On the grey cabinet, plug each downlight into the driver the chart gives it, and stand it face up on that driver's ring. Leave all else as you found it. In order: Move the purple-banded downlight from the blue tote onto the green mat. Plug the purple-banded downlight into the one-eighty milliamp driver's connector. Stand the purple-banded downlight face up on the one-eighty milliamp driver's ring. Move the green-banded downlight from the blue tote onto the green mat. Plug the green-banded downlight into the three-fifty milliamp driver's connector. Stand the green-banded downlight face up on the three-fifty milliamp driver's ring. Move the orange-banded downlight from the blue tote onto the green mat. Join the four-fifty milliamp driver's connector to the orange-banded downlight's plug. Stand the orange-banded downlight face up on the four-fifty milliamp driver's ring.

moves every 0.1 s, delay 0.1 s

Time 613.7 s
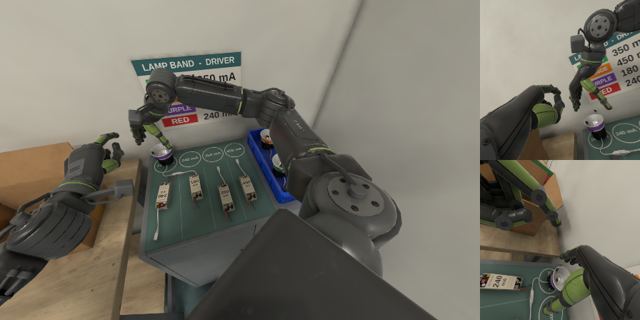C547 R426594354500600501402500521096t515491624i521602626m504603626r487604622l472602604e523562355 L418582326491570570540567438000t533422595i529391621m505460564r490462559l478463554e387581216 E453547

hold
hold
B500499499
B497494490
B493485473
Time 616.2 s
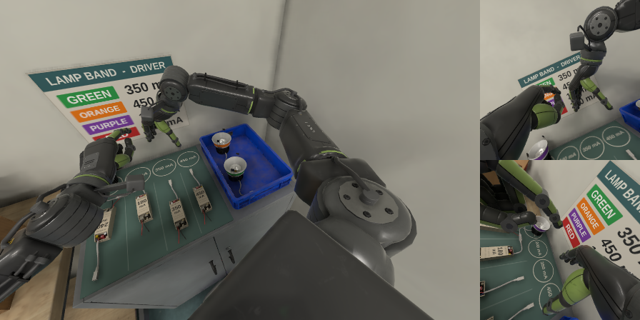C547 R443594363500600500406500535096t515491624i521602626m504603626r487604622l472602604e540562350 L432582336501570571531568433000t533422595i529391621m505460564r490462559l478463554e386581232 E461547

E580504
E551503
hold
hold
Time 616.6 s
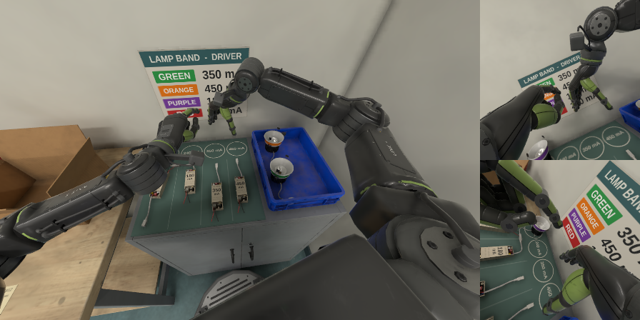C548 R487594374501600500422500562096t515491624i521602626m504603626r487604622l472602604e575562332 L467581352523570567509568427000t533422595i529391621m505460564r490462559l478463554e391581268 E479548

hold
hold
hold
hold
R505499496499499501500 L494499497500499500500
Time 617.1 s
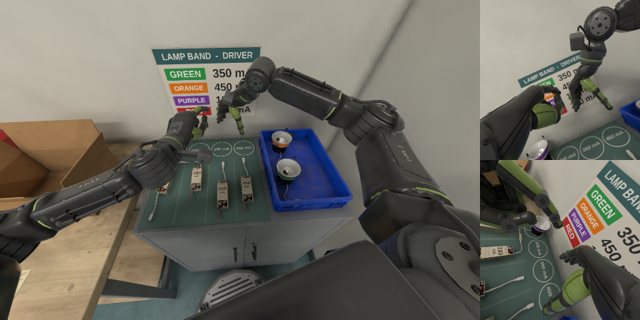C548 R489594374501600500423500564096t515491624i521602626m504603626r487604622l472602604e576562331 L469581353524570567507568427000t533422595i529391621m505460564r490462559l478463554e392581270 E480548

R512499493498499501500 L487499495501498500500
R521499489496498502500 L477499493501497499500
R529501485495496504500 L467500491501496499500
R537502483493495505500 L458501488502495499500e476498468
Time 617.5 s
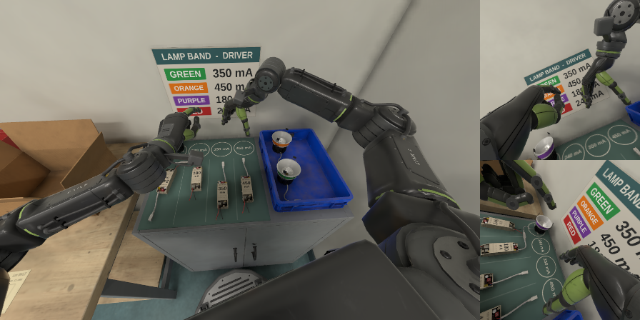C548 R497594370497600495421501561096t515491624i521602626m504603626r487604622l472602604e585563327 L460582351522569569511568428000t533422595i529391621m505460564r490462559l478463554e386582263 E480548

R542502481492495505500 L453502487502493499500e475496464
R543501479491495505500 L451502487502493499500e476496461
R543502479491494505500 L450502487502493499500
R544502480491494505500 L450502487502493499500
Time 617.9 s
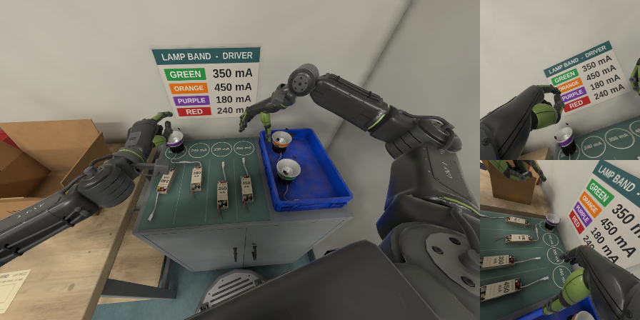C548 R516595362490598482416502554096t515491624i521602626m504603626r487604622l472602604e601564316 L439583345515567573519570431000t533422595i529391621m505460564r490462559l478463554e376580246 E480548

R544502480491494506500 L451501488502494499500
R543503479491494506500 L456502489501494499500
R542504480492494505500 L463502490501495499500e492491472
R538504483493495504500 L474501493501496500500e494491481
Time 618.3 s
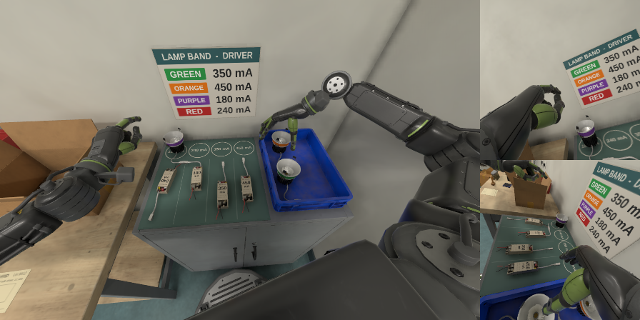C548 R536597352484593468411500546096t515491624i521602626m504603626r487604622l472602604e613563303 L418584341510565575526572435000t533422595i529391621m505460564r490462559l478463554e371577231 E480548

R532503486494496503500 L483500495
R522502489495497502500 L492499498500499500500
R512501493497498501500 L497499499
R505500497
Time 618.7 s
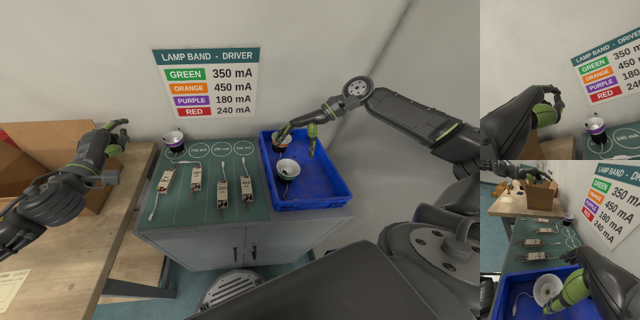C548 R544598349482591463409500542096t515491624i521602626m504603626r487604622l472602604e617561297 L415584340508565576527572436000t533422595i529391621m505460564r490462559l478463554e370576228 E480548

R501499498499500500500
hold
hold
R500499499
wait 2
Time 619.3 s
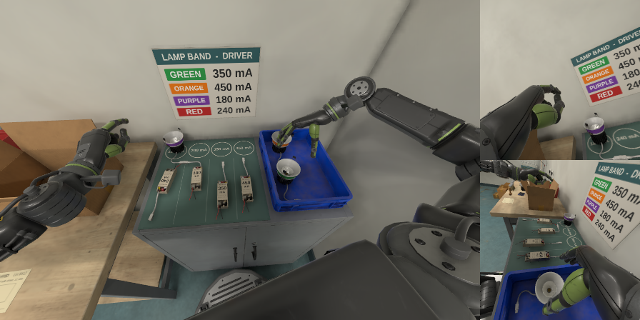C548 R545598349482591462409500542096t515491624i521602626m504603626r487604622l472602604e618561297 L415584340508565576527572436000t533422595i529391621m505460564r490462559l478463554e370576228 E480548

L500498499
hold
hold
hold
R499504498i500502499l500501500
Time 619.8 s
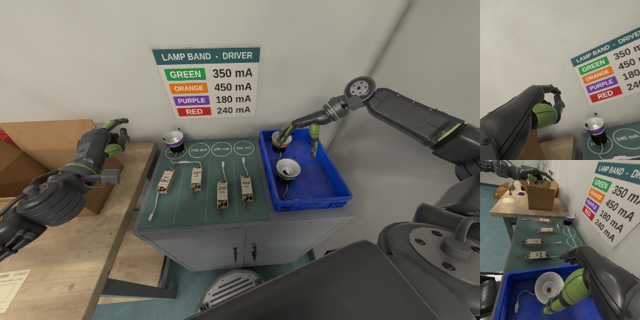C548 R545598349482591462409500542096t515491624i521602626m504603626r487604622l472602604e618561297 L415583340508565576527572436000t533422595i529391621m505460564r490462559l478463554e370576228 E480548

R499511496
R498520495
R497526495i500503499
R497529495
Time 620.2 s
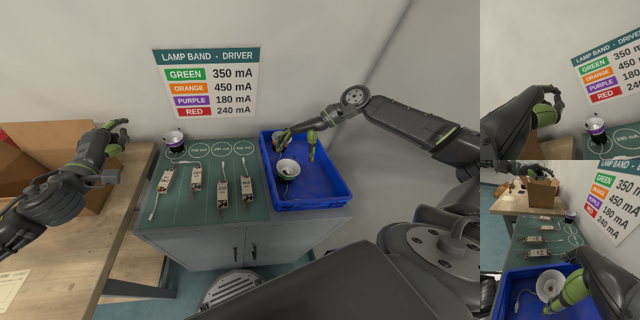C548 R544606347482591462409500542096t515491624i521600626m504603626r487604622l473601604e618562296 L415583340508565576527572436000t533422595i529391621m505460564r490462559l478463554e370576228 E480548

R497528495
R498524496 L500499499
R499520498
R500513499
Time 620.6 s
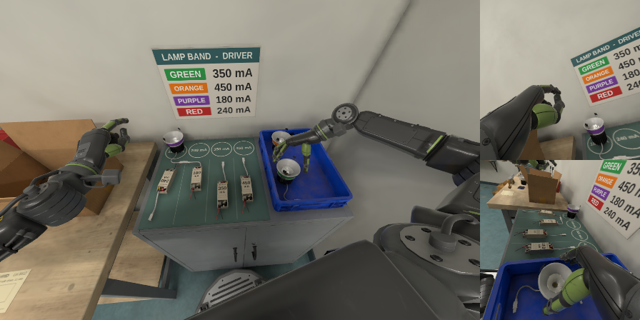C548 R543617346482591461409500542096t515491624i521600626m504603626r487604622l473601604e618564297 L416584340508565576527572436000t533422595i529391621m505460564r490462559l478463554e370576228 E480548

R500507499
R500503499
hold
hold
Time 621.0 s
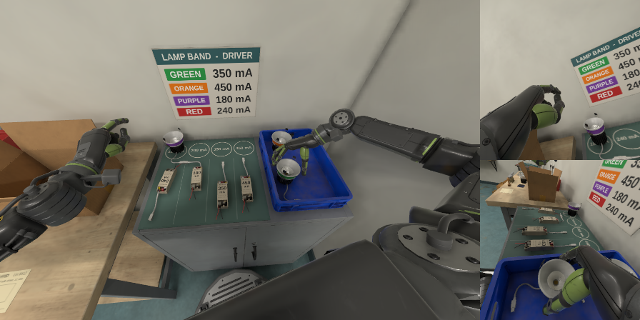C548 R543620346482591462409500542096t515491624i521600626m504603626r487604622l473601604e617564297 L416583340508565576527572436000t533422595i529391621m505460564r490462559l478463554e370576228 E480548

Rt500508501i500498500m500495500r500495500l500495503
Rt500514501i500492500m500489500r500488500l500490505
Rt500513500i500493499m500489499l500490504
Rt500507500i500507498m500489500r500489500l500490503
Rt500498500i500508499r500495500l500496501
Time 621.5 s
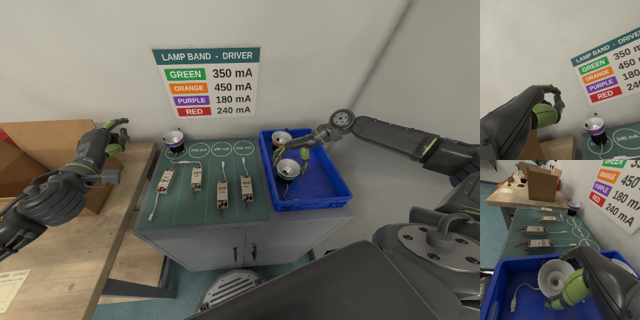C548 R543620346482591462409500542077t515502624i521597626m504591625r488591622l473587610e617564297 L416584340508565576527572436000t533422595i529391621m505460564r490462559l478463554e370576228 E480548

Rt501504501i500496501m500501500r500499500l499505498
Rt501513501i500489502m501500500r500502500
Rt501520500i500488501m501499499
Rt500516500m500496500
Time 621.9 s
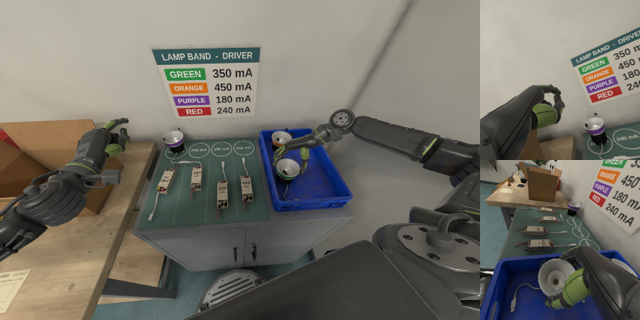C548 R543620346482591462409500542075t515504625i521597626m504591626r487590622l473588610e618564297 L416583340508565576527572436000t533422595i529391621m505460564r490462559l478463554e370576228 E480548

Ri500490501m500494500
Ri500489501m500493500r500499500l500503499
hold
Rt501514499
hold
